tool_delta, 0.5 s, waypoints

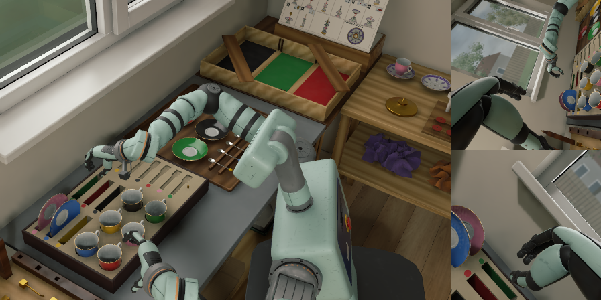R -286 1091 1190, -31 94 12, -87 -33 37, 20, tips 13 23 104, 20 56 105, 5 56 105. L -123 930 741, -54 77 34, 18 50 -84, 81, tips 13 10 103, 18 -89 104, 3 -90 105. Camera 1259, 4 64 77, 100 -7 0

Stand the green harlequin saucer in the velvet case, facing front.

R320451531563501465500t500500500i500500500m500499500 L500500500500500500500t500500500i500500500m500500500
